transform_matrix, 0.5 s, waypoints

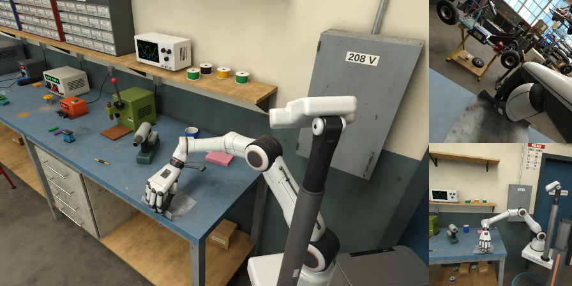R 422 504 934, -13 15 -98, -67 71 20, 0, tips 22 63 173, 29 79 177, 6 76 176, -18 75 172, -39 78 155. Camera -478 450 1824, 84 -15 -53, -17 -99 2
matrix: -0.728 -0.673 -0.132 0.422 -0.686 0.712 0.149 0.504 -0.006 0.199 -0.980 0.934; gripper: 0.000; thumb: 0.022 0.063 0.173; index: 0.029 0.079 0.177; middle: 0.006 0.076 0.176; ring: -0.018 0.075 0.172; little: -0.039 0.078 0.155

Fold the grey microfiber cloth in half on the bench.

matrix: -0.750 -0.581 -0.315 0.450 -0.661 0.657 0.362 0.471 -0.003 0.480 -0.877 0.952; thumb: 0.025 0.083 0.164; index: 0.029 0.065 0.172; middle: 0.007 0.071 0.174
